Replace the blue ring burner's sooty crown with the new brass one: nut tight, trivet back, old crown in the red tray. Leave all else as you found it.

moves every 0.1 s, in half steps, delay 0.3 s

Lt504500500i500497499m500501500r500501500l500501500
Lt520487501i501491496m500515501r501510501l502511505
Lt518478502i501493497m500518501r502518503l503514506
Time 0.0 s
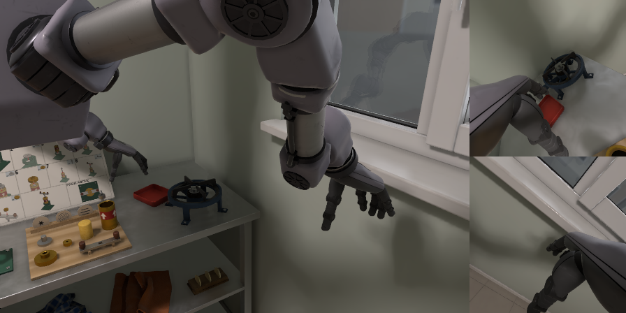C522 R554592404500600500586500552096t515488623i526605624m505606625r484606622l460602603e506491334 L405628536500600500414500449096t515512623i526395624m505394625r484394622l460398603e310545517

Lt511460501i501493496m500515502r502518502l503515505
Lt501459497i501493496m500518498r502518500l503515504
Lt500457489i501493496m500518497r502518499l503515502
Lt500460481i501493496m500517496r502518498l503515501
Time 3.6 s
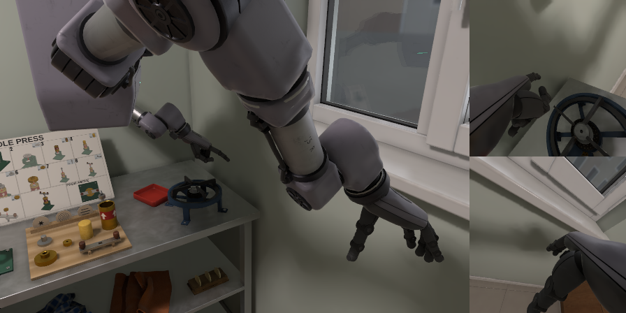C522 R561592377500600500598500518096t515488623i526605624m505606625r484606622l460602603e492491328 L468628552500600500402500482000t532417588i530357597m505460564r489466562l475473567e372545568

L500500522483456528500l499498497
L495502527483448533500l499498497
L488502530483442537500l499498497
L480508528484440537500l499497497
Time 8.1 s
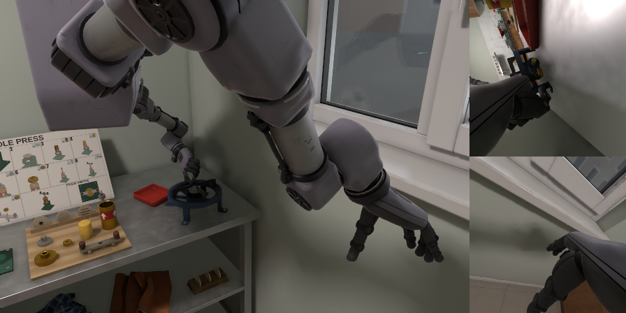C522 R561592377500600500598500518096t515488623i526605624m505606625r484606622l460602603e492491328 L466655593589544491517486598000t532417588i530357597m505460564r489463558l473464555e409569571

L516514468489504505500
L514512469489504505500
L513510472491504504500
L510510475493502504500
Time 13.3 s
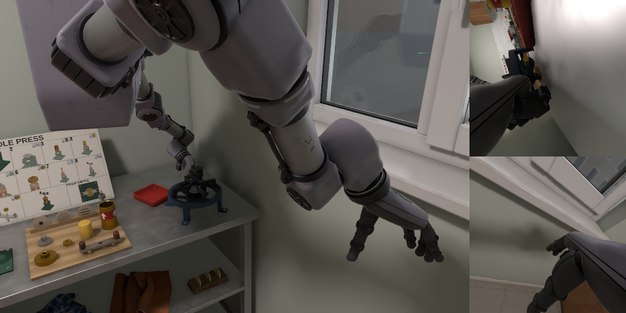C522 R561592377500600500598500518096t515488623i526605624m505606625r484606622l460602603e492491328 L469661586588545482523495597000t532417587i530357597m505460564r489463558l473464555e422575567

L506498490496500502500
L503498488496500502500
L504500489496500502500
L505500491497502504500
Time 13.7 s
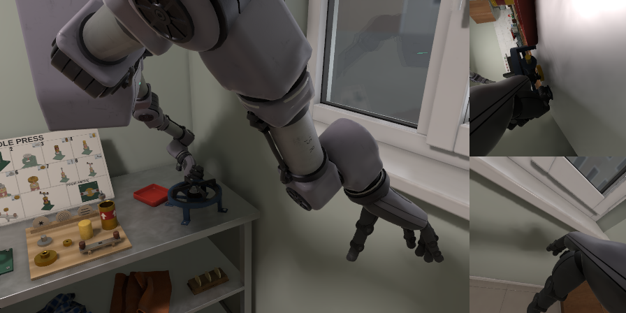C522 R561592377500600500598500518096t515488623i526605624m505606625r484606622l460602603e492491328 L470661584587546481522498598000t532417587i530357597m505460564r489463558l473464555e418575567

L505502488497502504500
L504502489496500502500
L502504490496500502500
L504504489496500502500
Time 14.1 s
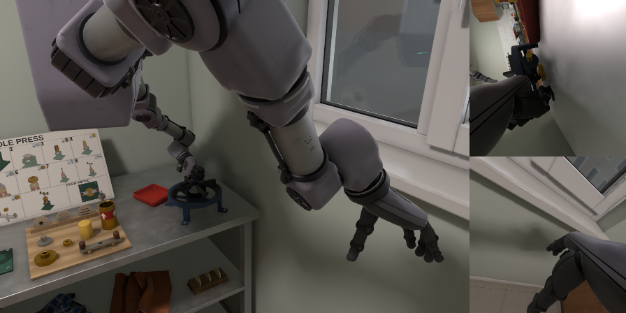C522 R561592377500600500598500518096t515488623i526605624m505606625r484606622l460602603e492491328 L471661582586547480522500597000t532417587i530357597m505460564r489463558l473464555e416575566

L502504490
L502504490496500502500
L503502492497500504500
L503502492i500499499
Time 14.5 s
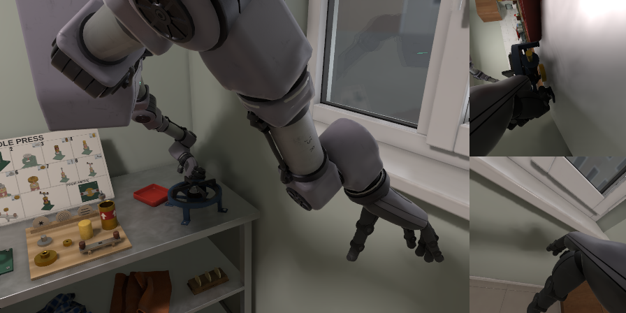C522 R561592377500600500598500518096t515488623i526605624m505606625r484606622l460602603e492491328 L471661579585548479523503597000t532417587i530357597m505460564r489463558l473464555e416576565

L498504492499498503500
L501504493
L501502493498500501500
L499502494498500501500i500498498
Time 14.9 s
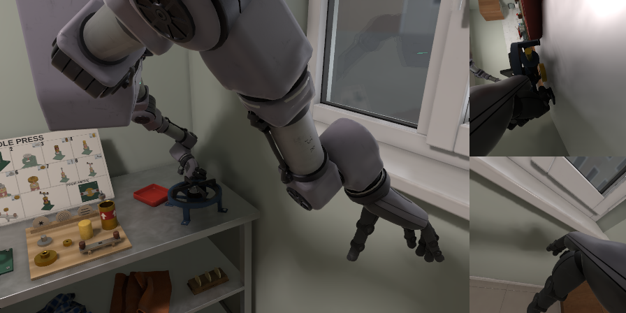C522 R561592377500600500598500518096t515488623i526605624m505606625r484606622l460602603e492491328 L472662577584549478522505597000t532417587i530357597m505460564r489463558l473464555e416576565

L500502496498500501500
L499502494498500501500i500498497
L499502494498500501500i500498497
L498500501500500500500i500498496
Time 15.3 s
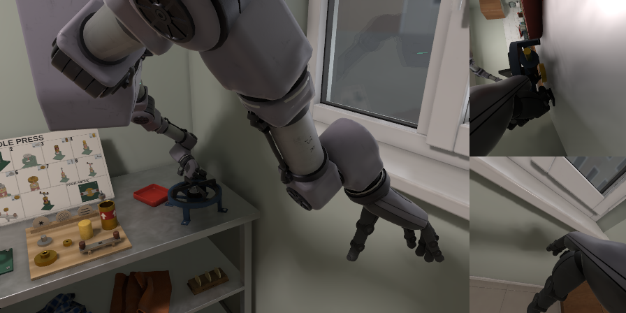C522 R561592377500600500598500518096t515488623i526605624m505606625r484606622l460602603e492491328 L472663576584549478522506597000t532417587i530357598m505460564r489463558l473464555e415577564

Li501496494
Li501495494
Li501494494
Lt500501498i500496496
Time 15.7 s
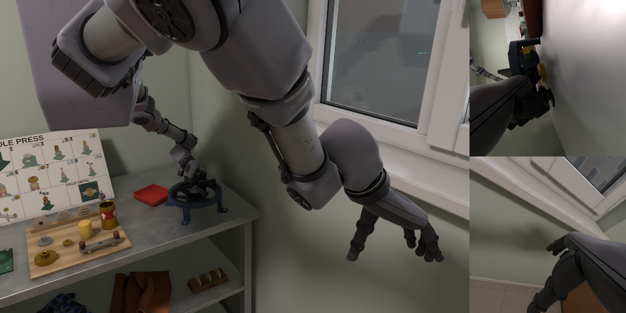C522 R561592377500600500598500518096t515488623i526605624m505606625r484606622l460602603e492491328 L472663576584549478521507597000t532417587i530358598m505460564r489463558l473464555e415577564

Lt500504500i500497496
Lt500501499i500499498
Lt500499501i500500499
L497500499t500498501i500501500
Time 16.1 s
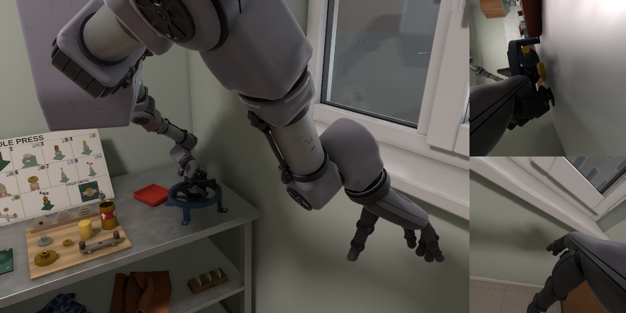C522 R561592377500600500598500518096t515488623i526605624m505606625r484606622l460602603e492491328 L473663576584549479521506598000t532418586i530355596m505460564r489463558l473464555e415577564

L496500497498500501500
L498500496i500498499
Li500499500
L501500497i500499499
Li500499498
L502500499i500497496
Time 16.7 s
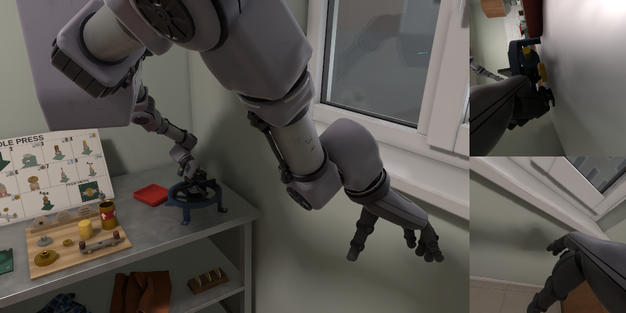C522 R561592377500600500598500518096t515488623i526605624m505606625r484606622l460602603e492491328 L472663576584549478521507598000t532417587i530358598m505460564r489463558l473464555e415577564

L501500497
L500500496t500501498i501496495
L502500495t500504500
Lt500506503i501496495
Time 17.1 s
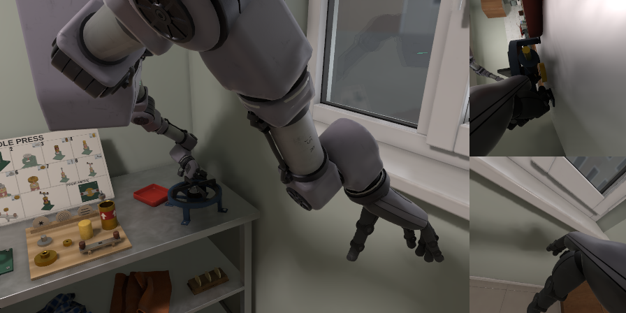C522 R561592377500600500598500518096t515488623i526605624m505606625r484606622l460602603e492491328 L473663575584549478521507598000t532417587i530358598m505460564r489463558l473464555e415577564

L499500494t499506502m500500499
Lt499504500
L501502493499500503500t499501498i500497497
hold
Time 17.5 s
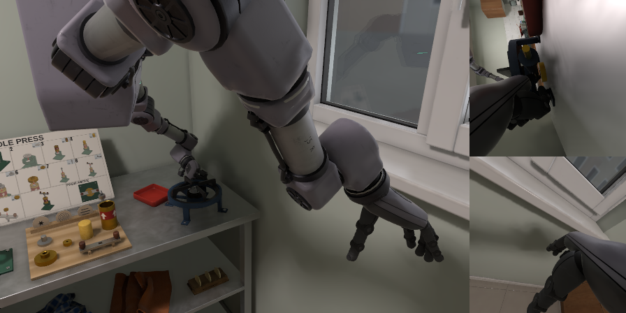C522 R561592377500600500598500518096t515488623i526605624m505606625r484606622l460602603e492491328 L473663575584549478521507598000t532419585i530357596m505460564r489463558l473464555e415577564

Lt501491498i500501501m500500502
Lt501493500i500500499m500499503
Lt501496503i500498497m500498504
Lt500501504i500500498m500497504
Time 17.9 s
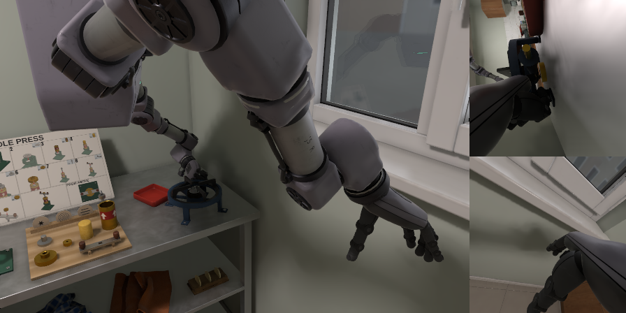C522 R561592377500600500598500518096t515488623i526605624m505606625r484606622l460602603e492491328 L473663575584550478521507597000t531422584i530356596m505460563r489463558l473464555e414577564

L498500496m500497504
Lt500504503i500499499
Lt500506503i500499500m500498502
Lt500508505i500501503m500499501
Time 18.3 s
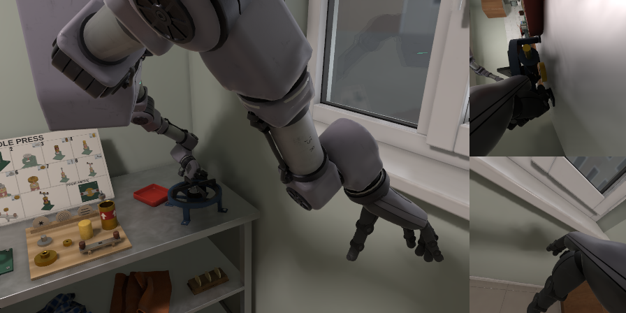C522 R561592377500600500598500518096t515488623i526605624m505606625r484606622l460602603e492491328 L473663575584550478521507597000t532415584i530357597m505460564r489463558l473464555e415577564

Lt500508504m500500499
Lt500506502i500499500m500501499
Lt500501498m500502498
L500502500t499496492i500498498
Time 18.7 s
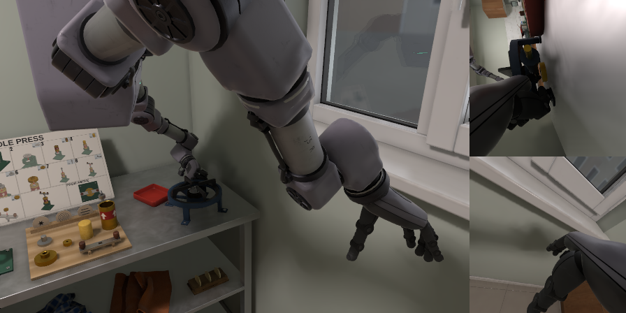C522 R561592377500600500598500518096t515488623i526605624m505606625r484606622l460602603e492491328 L473663575584550478521508597000t532420586i530358598m505459565r489463558l473464555e415577564

L499500503t499490486i500497496m500501500
L499498507502500499500t500493496m500500502
L497498508504500498500t501497504i500498496m500499501
L498500505506500499500t501500510i500498496
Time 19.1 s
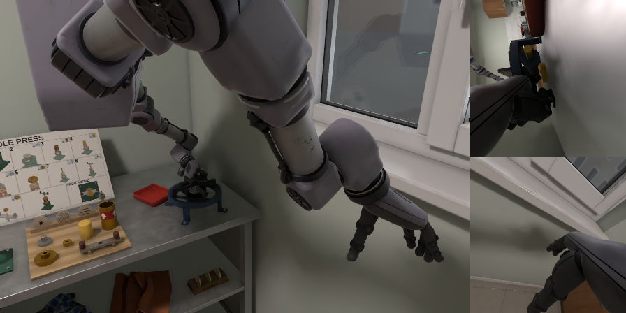C522 R561592377500600500598500518096t515488623i526605624m505606625r484606622l460602603e492491328 L473663575583550478521508597000t531423584i530358599m505461563r489463558l473464555e415577564

Lt501501508m500499500
Li500499498
L500500500i500499499
Lt500501500i500502503
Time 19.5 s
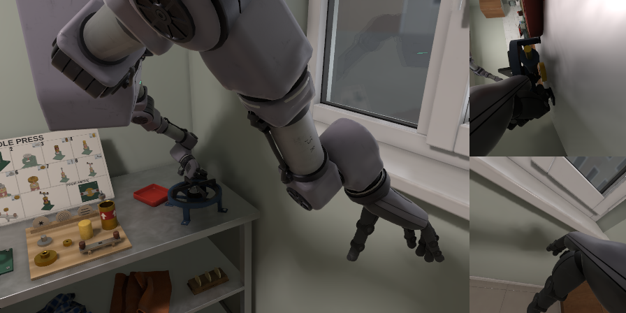C522 R561592377500600500598500518096t515488623i526605624m505606625r484606622l460602603e492491328 L473663576584550479521505598000t532416583i530357596m505460564r489463558l473464555e414576564

Lt499502499i499505507
Lt499502498
L500500500t499500500i499504506
Lt500499501i500501501
